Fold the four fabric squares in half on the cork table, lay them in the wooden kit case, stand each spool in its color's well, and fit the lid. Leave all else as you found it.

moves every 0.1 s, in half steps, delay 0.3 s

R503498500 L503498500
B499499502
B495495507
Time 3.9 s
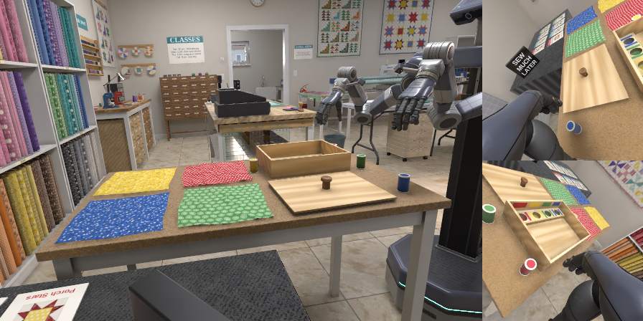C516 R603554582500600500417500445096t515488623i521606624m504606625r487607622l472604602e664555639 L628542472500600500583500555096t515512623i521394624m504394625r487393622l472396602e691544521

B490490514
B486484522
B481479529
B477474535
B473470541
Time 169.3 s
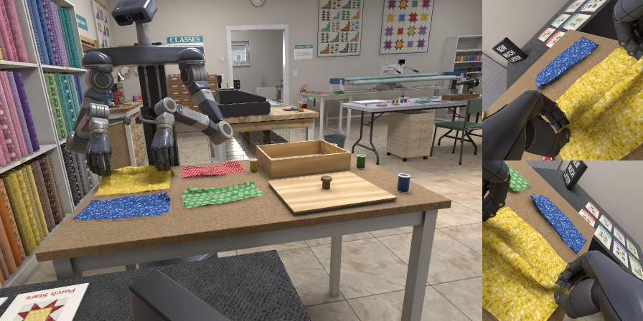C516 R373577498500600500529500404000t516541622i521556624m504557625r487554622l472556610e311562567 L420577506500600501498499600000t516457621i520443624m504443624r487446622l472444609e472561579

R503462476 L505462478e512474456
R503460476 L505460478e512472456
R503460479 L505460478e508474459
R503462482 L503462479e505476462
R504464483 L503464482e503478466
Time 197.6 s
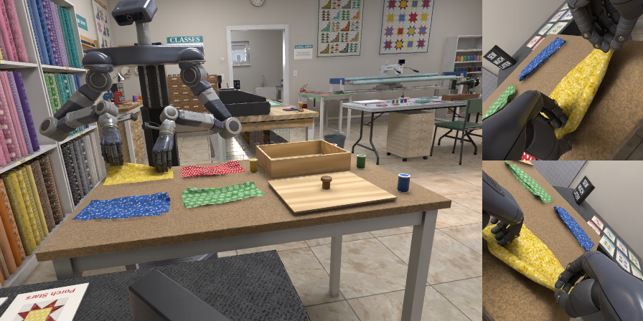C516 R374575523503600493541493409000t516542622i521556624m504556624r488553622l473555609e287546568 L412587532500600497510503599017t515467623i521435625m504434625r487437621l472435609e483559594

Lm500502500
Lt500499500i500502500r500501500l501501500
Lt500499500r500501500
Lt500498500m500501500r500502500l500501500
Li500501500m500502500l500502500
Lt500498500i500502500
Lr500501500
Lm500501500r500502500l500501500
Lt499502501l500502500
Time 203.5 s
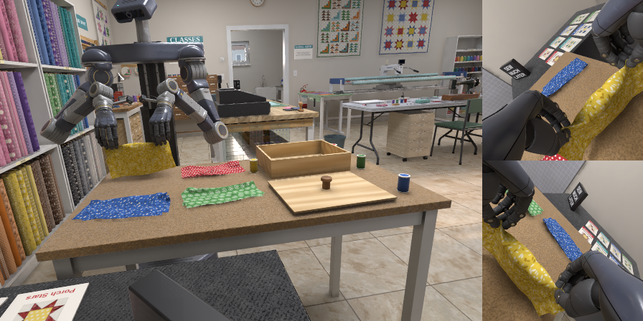C516 R375556516503600493541493409000t515542622i521556624m504556624r488553622l473555609e296545556 L416556522499600493510507599000t515457623i521444625m504445624r488448621l472446609e467561582

R500460503e500460503 L501460502e498460501
R500460503e498460501 L501460502e498460501
R501464502e497460505 L500466503e499462508
R501478502e495466512 L500478503e496472519
hold
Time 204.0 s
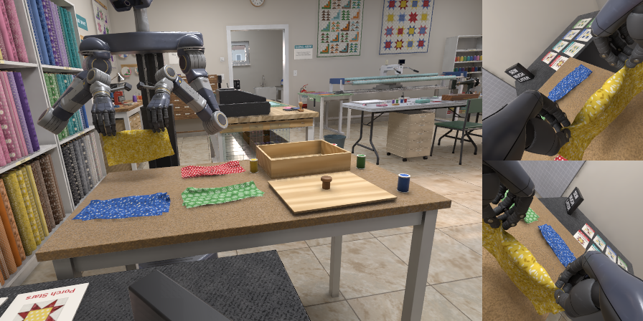C516 R375544516503600493541493409000t515542622i521556624m504556624r488553622l473555609e296534555 L416544522499600493510507599000t515457623i521444625m504445624r488448621l472446609e467548580

hold
hold
hold
hold
hold
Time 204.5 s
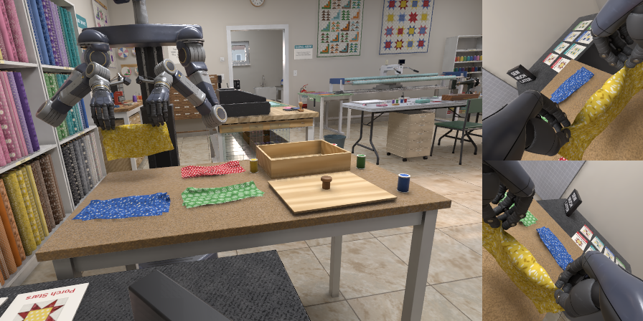C516 R375538516503600493541493409000t515542622i521556624m504556624r488553622l473555609e295527557 L416538522499600493510507599000t515457623i521444625m504445624r488448621l472446609e466543583

hold
hold
hold
hold
hold
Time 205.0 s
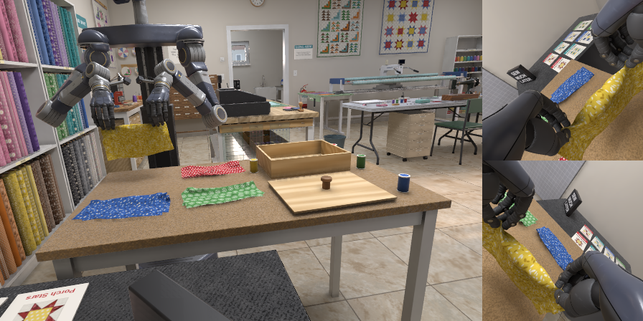C516 R375538516503600493541493409000t515542622i521556624m504556624r488553622l473555609e295527557 L416538522499600493510507599000t515457623i521444625m504445624r488448621l472446609e466543583

B500502500
B500507500
B499515500
B498524500
B497532500
B497539500
B497546501
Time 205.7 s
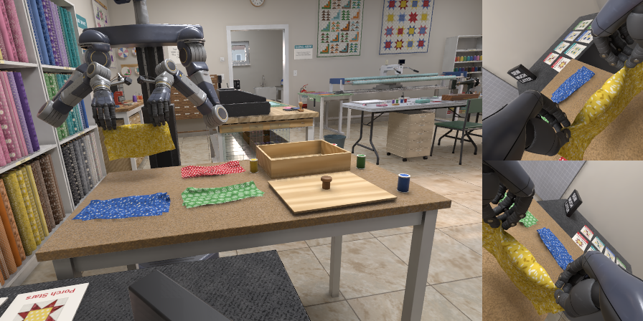C516 R376538516503600493541493409000t515542622i521556624m504556624r488553622l473555609e298527558 L417538523499600493510507599000t515457623i521444625m504445624r488448621l472446609e469543583

B496552501
B496557500
B496562500
B495566501
B495568501
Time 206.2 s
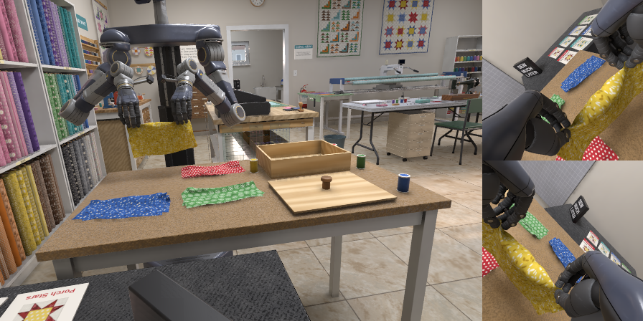C516 R400538522503600493541493409000t515542622i521556624m504556624r488553622l473555609e321527562 L441538528499600493510507599000t515457623i521444625m504445624r488448621l472446609e491543589

B495569500
B495570500
B495569500
B495567501
B495565501
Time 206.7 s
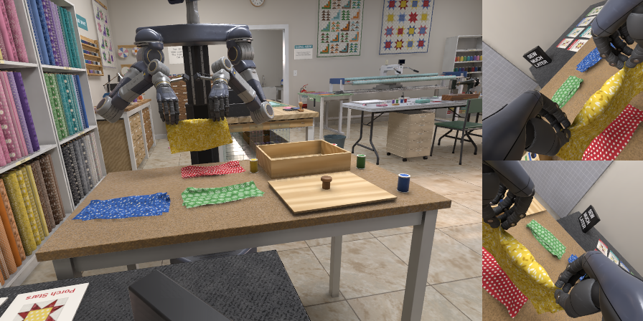C516 R436538530503600493541493409000t515542622i521556624m504556624r488553622l473555609e356527571 L476538537499600493510507599000t515457623i521444625m504445624r488448621l472446609e527543597

B495561501
B496556500
B497551500
B497545500
B497538500
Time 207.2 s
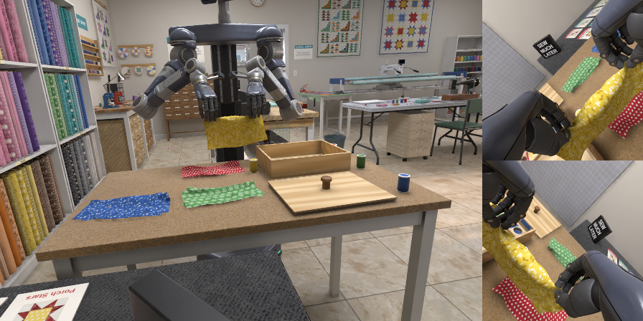C516 R472538538503600493541493409000t515542622i521556624m504556624r488553622l473555609e391527579 L512538545499600493510507599000t515457623i521444625m504445624r488448621l472446609e562543606

B498531500
B498523500
B499514500
B499506500
hold
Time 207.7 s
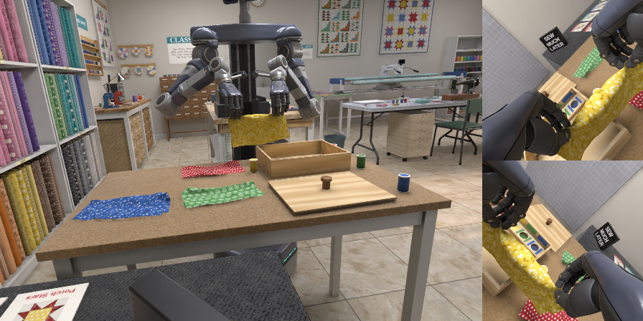C516 R493538543503600493541493409000t515542622i521556624m504556624r488553622l473555609e414527584 L534538550499600493510507599000t515457623i521444625m504445624r488448621l472446609e585543611

hold
hold
hold
hold
hold
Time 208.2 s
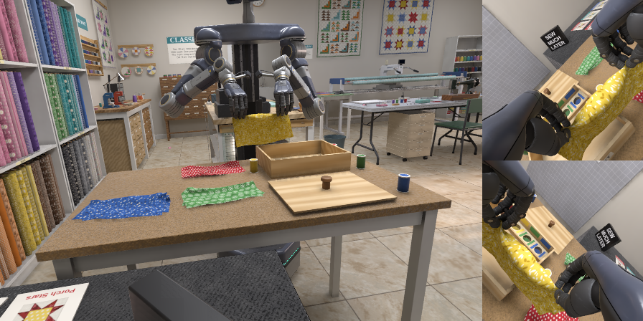C516 R497538545503600493541493409000t515542622i521556624m504556624r488553622l473555609e418527585 L538538551499600493510507599000t515457623i521444625m504445624r488448621l472446609e589543612

hold
R516500513 L517500514
R535500526501500502500 L535500526502500499500
R546500532 L546500532503500500500
R547500531501500502500 L548502532e477512569
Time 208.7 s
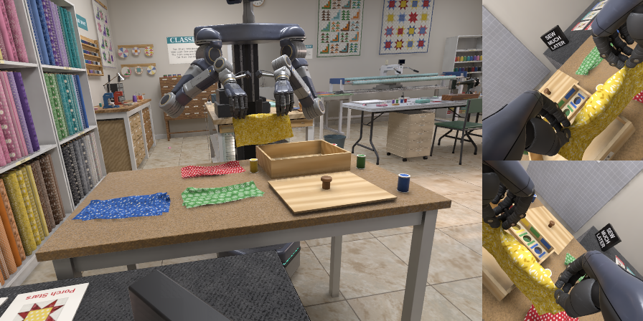C516 R498538545503600493541493409000t515542622i521556624m504556624r488553622l473555609e418527585 L538538551499600493510507599000t515457623i521444625m504445624r488448621l472446609e589543612

R544502531503500500500 L544502531e507500557
R543502529503500500500 L543502529502500499500e545486541
R545504528 L546504529504500499500e564476538
R547504531503500503500 L548508532e565470549
R547506531 L547508534504500499500e569464557
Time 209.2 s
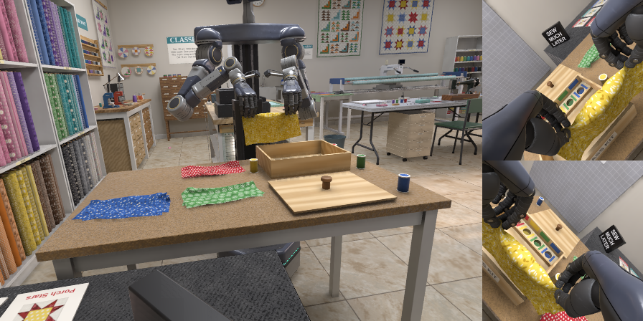C516 R509539552502600495541495409000t515542622i521556624m504556624r488553622l473555609e430531576 L549538559499600494510506599000t515457623i521444625m504445624r488448621l472446609e586546629

R543508529503500500500 L543508529504500499500e561460556
R536508524504500502500 L535508523503500500500e551458551
R531510518504500502500 L528510518503500500500e549458542
R523512512 L523512512506500500500e543462529
R515514506503500500500 L516516507506500500500e532468520
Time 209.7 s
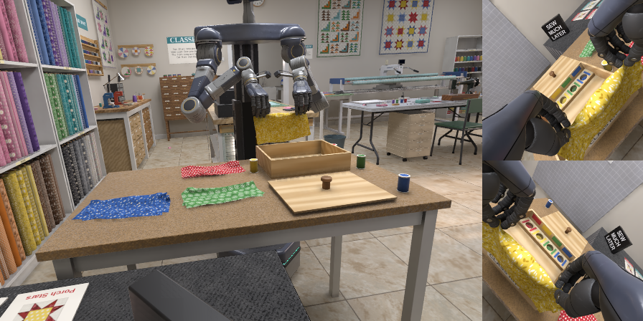C516 R520540559501600497541497409000t515542622i521556624m504556624r488553622l473555609e446533569 L560540566500600497510503599000t515457623i521444625m504445624r488448621l472446609e604537642

R513520502504500502500 L513520502504498499500e529470515
R510526502504500502500 L510526502504500499500e532468510
R507530502504500502500 L508528501504500499500e534466503
R504530499506500500500 L504530499504500499500e535468494
R504530492506500500500 L501530492504500499500e533470483
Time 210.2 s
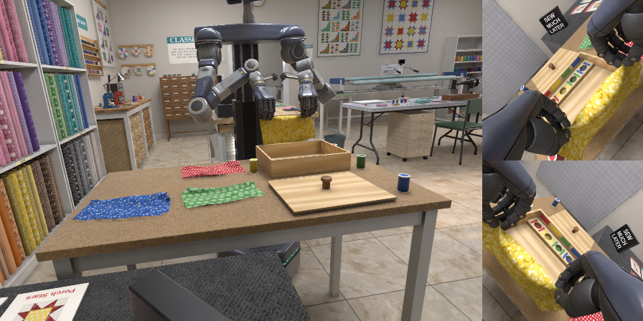C516 R527544562499600501541502409000t515542622i521556624m504556624r488553622l473555609e452533568 L568545569499600502510498599000t515457623i521444625m504445624r488448621l472446609e614527650

R502528480504500502500 L502528480504500499500e522484471
R503526466 L506526466e507504465
R505526456501500502500 L507526455503500500500e499516459
R506526451504500502500 L506526451503500500500
R507526449 L507526452504500499500
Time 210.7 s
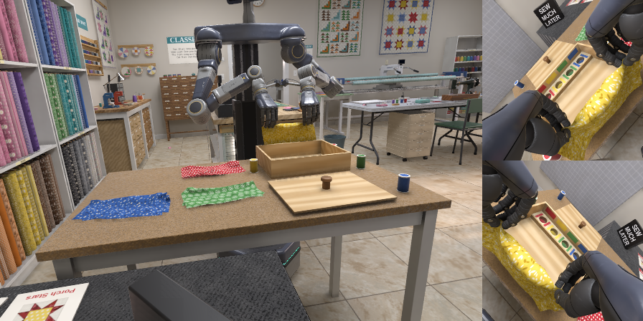C516 R529552561498600506541506409000t515542622i521556624m504556624r488553622l473555609e450535571 L569552568500600506510494599000t515457623i521444625m504445624r488448621l472446609e623519647

R507528452504500502500 L507526455504500499500e488520458
R507528455504500502500 L507528455504500499500e480524461
R507530455504500502500 L505530456504500499500
R505530454506500500500e504488483 L505530456504500499500
R507530455507500502500 L506530458504500499500
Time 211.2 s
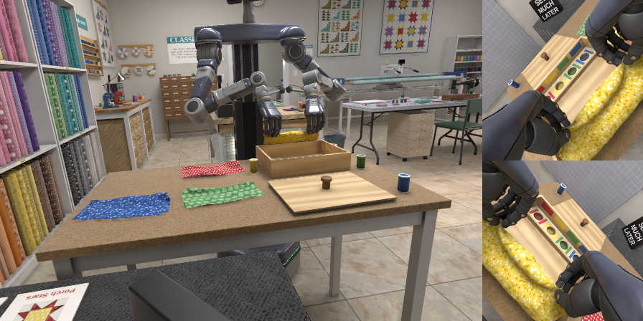C516 R531560547495599509541511409000t515542622i521556624m504556624r488553622l473555609e448533569 L571560554501599510510490599000t515457623i521444625m504445624r488448621l472446609e621524635

R506530458505500503500 L505530462506500498500
R506528464504500502500 L504528465506500498500
R504526468504500502500 L504526471506500500500
R502526472504500502500 L504524473
R504526473504500502500 L502524475504500499500
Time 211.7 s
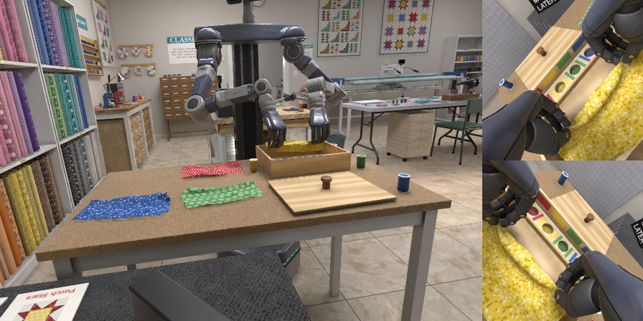C516 R533568535493599515541516410000t515542622i521556624m504556624r488553622l473555609e450531565 L573568543501599516510484598000t515457623i521444625m504445624r488448621l472446609e619527624

R503524476504502502500 L502524477504500499500
R502522477503502500500 L503522479504500499500
R503520482503500500500 L503522482504500499500
R501520483504500502500 L503520485
R501518483 L500518487502500499500
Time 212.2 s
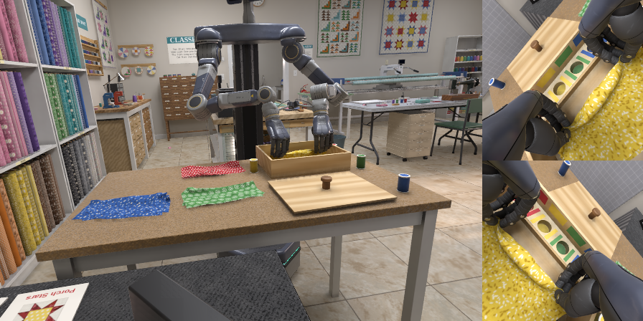C516 R534577526491598520540522411000t515542622i521556624m504556624r488553622l473555609e453529563 L574576534502598522510478597000t515457623i521444625m504445624r488448621l472446609e617527616

R500516487503500500500 L498516488503500500500
R501510492 L501510492
R500504497
Rt500503499
hold
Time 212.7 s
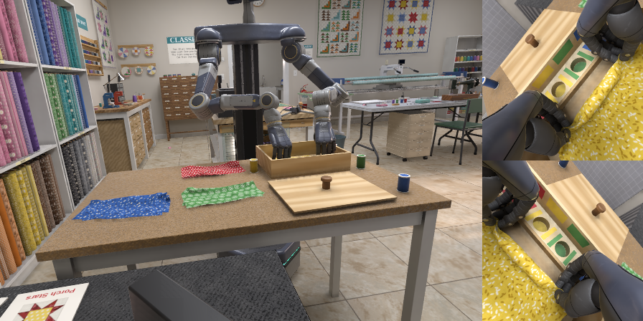C516 R535582522490597523539525412000t515542622i521556624m504556624r488553622l473555609e456528561 L575582530502597525510475596000t515457623i521444625m504445624r488448621l472446609e616527611

hold
L498500501
hold
L496500501
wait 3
Lt501496499i500504499
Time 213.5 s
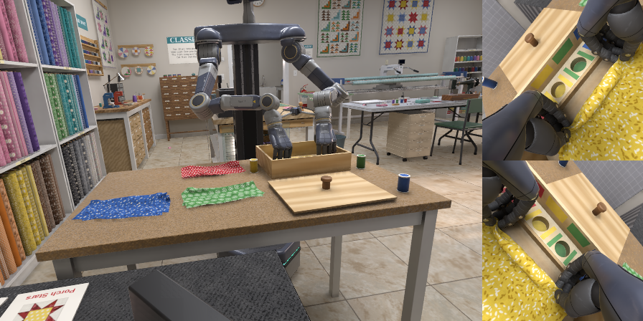C516 R535583521490597523539526412000t515542622i521556624m504555623r488553622l473555609e456528561 L575583529502597525510475596000t515457623i521444625m504445624r488448621l472446609e616527610

R498496501t500498500i500501500m500503501r500503500l499503500 L500494503502500499500t501500500i500502500m500499500r500497500l500497501
R498486501t500488502i500509501m500510502r500509500l500508500e499490490 L500486503t500512502i500492501m500490501r500491500l499489501
R498476501t500489502i500507501m500507501r500509500 L498476501t499510501i500496500m500494501l500493500
R497468503t500484502i500512501m500511501r500509500l500514500 L497466503t499516501i500488500m500488501r500487500l501488500e511486491
R497462503t500494501i500503500m500503500r500506500l500507500 L497460503t500505500i500497500m500498500r500495500l501496500e514484491
R498456501497500500500t500491500i500507500m500507500r500510500l500510500 L500456503497500500500t500510500i500491500m500492500r500490500l501490500e512488495
R498454501493500498500t500497500i500502500m500502500r500505500l500503500 L498456501493500501500t500503500i500497500m500498500r500496500l500496500e510492502
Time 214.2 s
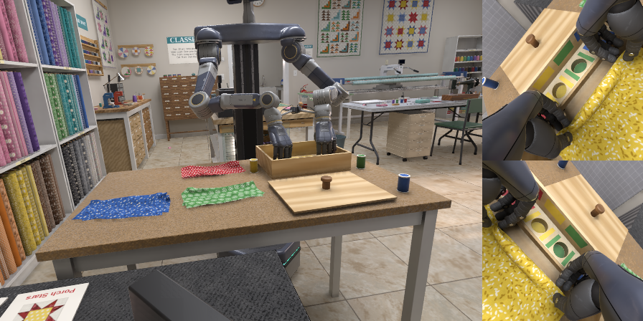C516 R535580521490597523539526412014t515534624i521562625m504563625r488560622l473561609e456527560 L575580529503597526510474596012t515465624i521439625m504438625r488441621l472438610e616526609

R494454500485500494500t500495500i500505500m500505500r500506500l500505500 L496454495483500501500t500507500i500493500m500494500r500493500l500493500e506498513
R490454495478500490500 L492454491476500502500t500503500i500497500m500497500r500497500l500497500e502504521
R488458492477500488500t500497500i500504500m500504500r500503500l500503500 L490458485474500504500t500504500i500496500m500496500r500496500l500496500e498508520
R485462489478500490500t500497500r500502500l500502500 L489462481476500502500t500503500m500497500e498508513
R486468486479500491500t500498500l500502500 L489468481479500502500r500498500e495506507
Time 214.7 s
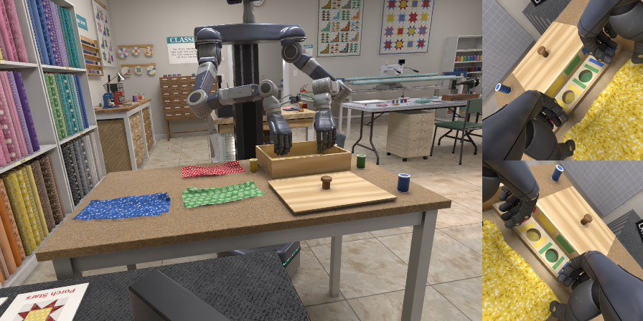C516 R535569520492598517540519410032t515523624i521570625m504570625r488571622l472573609e454525558 L575569529502598519510481598031t515476624i521430625m504430625r487429621l473428610e619523610

R488474489484500493500r500501500 L490474482483500501500e495504504
R493484495 L494484490490500501500e498502501
hold
R498500501
hold
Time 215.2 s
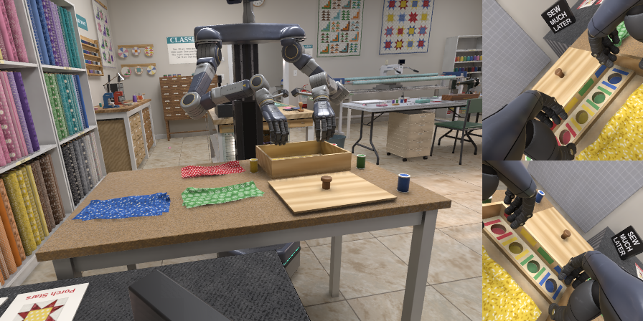C516 R532559516501600498541498409040t515519624i521574625m504574625r487574622l472577609e447527562 L572559523500600498510502599040t515481624i521426625m504426625r487425621l472424610e618525614

hold
hold
hold
R497498503
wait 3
R471500509 L470500507
R439500515499500498500 L441500514
R420498518e439518552 L422498519497500500500
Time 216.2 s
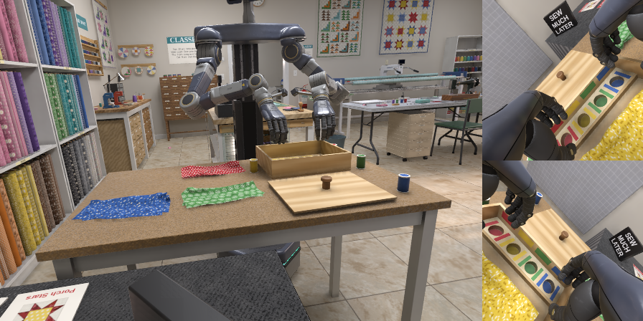C516 R532559516501600497541497409040t515519624i521574625m504574625r487575622l472577609e446527562 L572559522499600497510503599040t515481624i521426625m504426625r487425621l472424610e618525614

R415498520e437514556 L413498521
R409500522498498501500e435512566 L407500521
R406502522e434508574 L405502520
R403502522500500500500e435500578 L403502522
R399502523e435490581 L402502523
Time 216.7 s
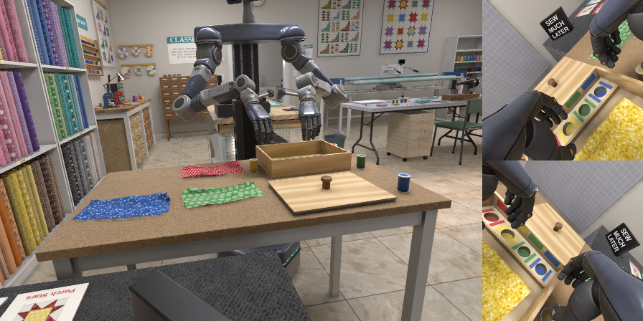C516 R516559519502600496540496409040t515519624i521574625m504574625r487575622l472577609e434531573 L557559525499600496511504599040t515481624i521426625m504426625r487425621l472424610e612529610

R397502524e434480582 L400502524498500501500
R399504523e438472581 L402502523
R403504522500502500500e441464579 L404504523497500500500
R407504521 L409506522
R413506521500500500500 L416506521e441494458
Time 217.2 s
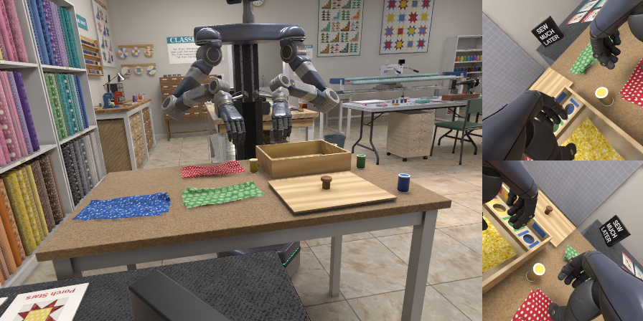C516 R490559525502600495541495409040t515519624i521574625m504574625r487575622l472577609e416530596 L530560531499600495510505599040t515481624i521426625m504426625r487425621l472424610e599533597

R420506520e453438559 L423506521e445492463
R430506520498500501500e446418538 L430506520498500501500e449492470
R437508519e447408524 L437508519
R446508517499500498500e457414518 L446508517498500501500
R455510515e468424512 L455508515
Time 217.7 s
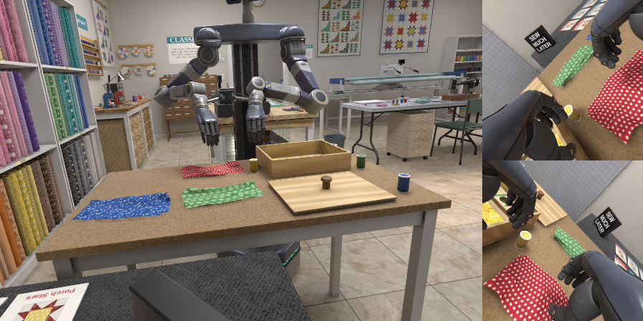C516 R468561530503600495541494409040t515519624i521574625m504574625r487575622l472577609e402517616 L508561536500600494510506599040t515481624i521426625m504426625r487425621l472424610e583532585

R463512513e477436504 L465510514498500501500
R468514512e483446499 L469514513
R473522512e492468499 L473524512
R478530511e497488505 L477530509
R481534508e501502504 L481534508
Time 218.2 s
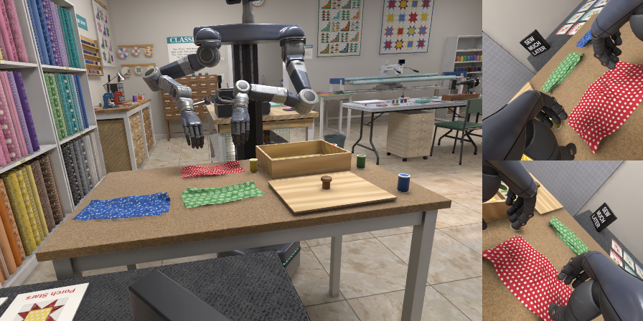C516 R451564535503600494541493409040t515519624i521574625m504574625r487575622l472577609e391495621 L491564541499600493510507599040t515481624i521426625m504426625r487425621l472424610e572531581

R484536509e501506502 L484536509
R488536508e503510500 L488536508
R492532506e504514499 L492534506
R497530505e504516499 L497530505
R498526504e504516499 L500526506
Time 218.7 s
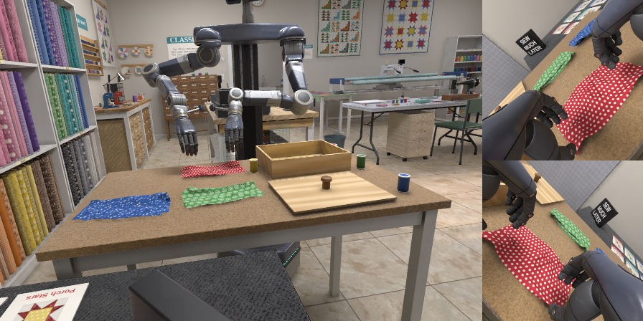C516 R444572537503600494541493409040t515519624i521574625m504574625r487575622l472577609e390492622 L485572543499600493510507599040t515481624i521426625m504426625r487425621l472424610e567532582

R500514503e503508497 L500514503
Re500502497
hold
hold
hold
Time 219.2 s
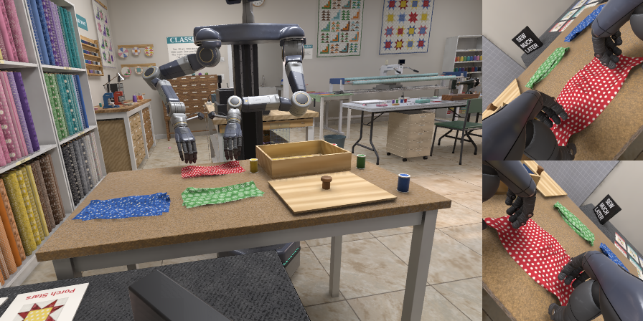C516 R443580538503600494541493409040t515519624i521574625m504574625r487575622l472577609e392495622 L483580544499600493510507599040t515481624i521426625m504426625r487425621l472424610e565533583

hold
R504498502 L503498503
R504496502
L503498503
hold
hold
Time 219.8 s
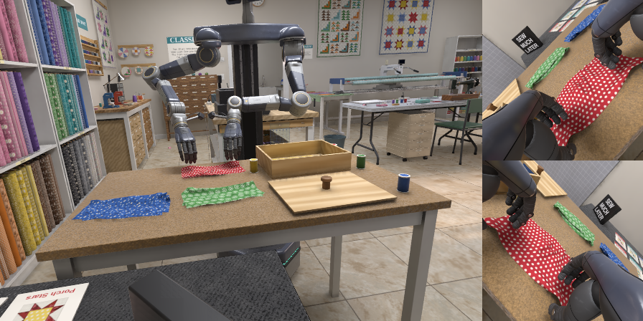C516 R443580538503600494541493409040t515519624i521574625m504574625r487575622l472577609e392496622 L483580544499600493510507599040t515481624i521426625m504426625r487425621l472424610e566533583

R498514501 L503512503
R496526501 L503526503
R496528501 L501530504
R497524503 L501524504
R500516503 L501516504
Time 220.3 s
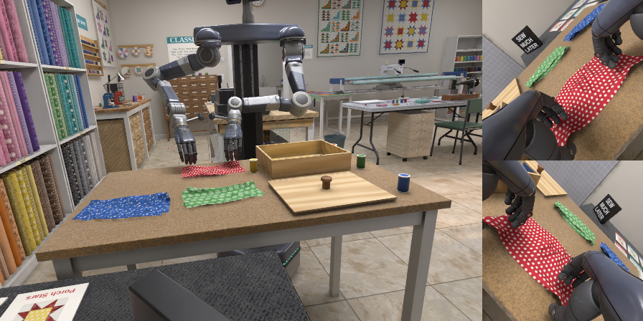C516 R443582537503600494541493409040t515519624i521574625m504574625r487575622l472577609e392496622 L484582544499600493510507599040t515481624i521426625m504426625r487425621l472424610e566533584

R501508502 L501510502
hold
hold
R500502500t500501500r500499500l500498500 Lr500502500l500502500
Rt500506500i500497500m500498500r500497500l500497500 L502502499t501495500i500503500m500502500r500506500l500506500
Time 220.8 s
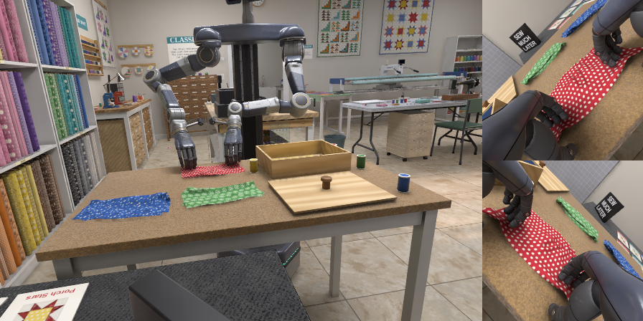C516 R442586537503600494541493409040t515519624i521574625m504574625r487575622l472577609e392499621 L484587544499600493510507599040t515481624i521426625m504426625r487425621l472424610e566535585

R502502499t500509498i500496499m500498499 L503502497t501491499i499505499m500503499r500506500
R500502497t500508499r500497500l500497500 L503502497t501493499i500503499m500502499
R502500496t500508499i500497500m500498500r500495500l500495500 L502502496t501492499i500503499m500502499r500503500l500502500
R502500496t500503500i500499500 L502500496t500496500i500501500
Rt500504499i500498500m500498500r500496500l500496500 L503500497t500496499i500502500m500502500
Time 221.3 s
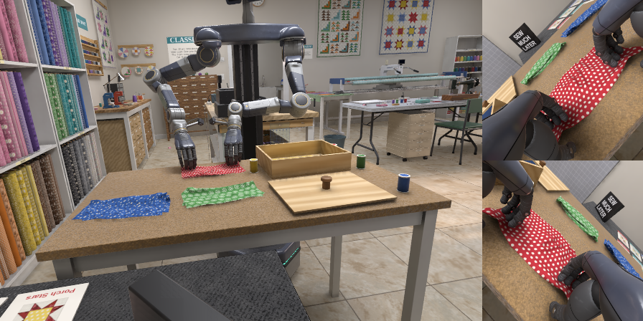C516 R442586537503600494541494409035t515522624i521572625m504573625r487572622l472574609e392499620 L484587544499600493510507599036t515479624i521429625m504427625r487430621l472429610e565534585

R502500499t500502500i500498500m500498500r500497500l500497500 Lt500498500r500502500l500502499
Rt500504500i500497500m500498500 L503500497t500497499i500502500m500502500
R502498499t500502500i500499500 Lt500499500
R502500499t500504499i500497500m500497500r500498500l500498500 L503498497t500497500i500502500m500502500r500501500l500501500
R503500497t500502500i500498500r500498500l500498500 Lt500499500i500501500r500501500
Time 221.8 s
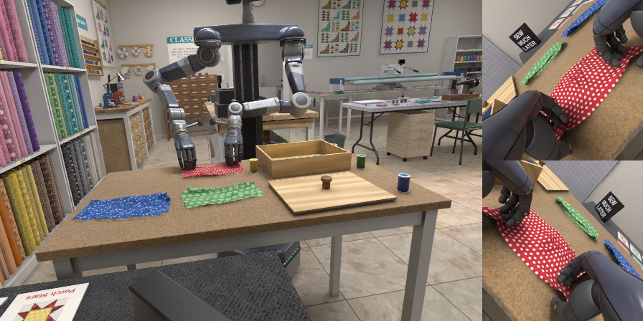C516 R442587536503600494541493409025t516529623i521568625m504570625r488566622l472568609e392499619 L484587543499600493510507599026t516472623i521432624m504430624r487434621l472432609e566534585

R502498499t500503500i500497500r500498500l500498500 L502498499t500497500i500502500m500502500r500502500l500502500
R502498499t500502500i500499500m500498500r500498500l500498500 L502500499t500499500i500501500
Rt500504500i500498500m500498500r500498500l500498500 L502500499t499502502i500500501m500501501r500502500l500502500
R503498500t500504499i500498499m500497499r500498500l500498500 L502498499t499500502i500502501m500503501
Rt499498501i500499500m500498500r500501500l501500500 Lm500504501
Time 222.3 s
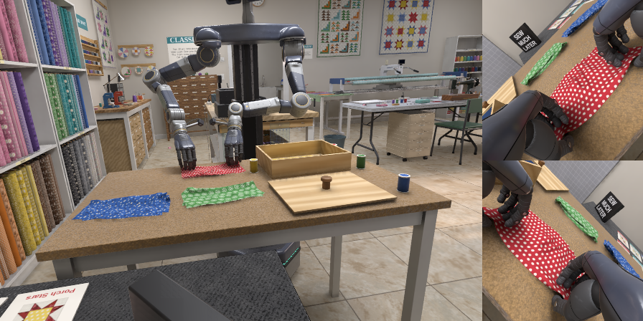C516 R442587535503600494541493409019t516532623i521565625m504567625r488564622l472566609e392499619 L484587542499600493510507599021t516469623i521434624m504432624r487435621l472433609e566534585

Rt500498500i500501500m500500501r500498500l501498500 Lt499500500i500501500m500501500r500503500l500503500
R501500502t500502499i500499500m499500500 Lt500494498i500503499m500502499r500504500l500504500
Rt500498501i500500501m500498500r500501500l500501500 Lt499499500i500502500m500502500r500499500l500499500
Rt500499501i500501501m500499500r500499500l500499500 Lt500499500i500501500m500501500r500501500l500501500
Rt500503500i500499500m500499500 Lt500496499i500501500m500501500r500502500l500502500
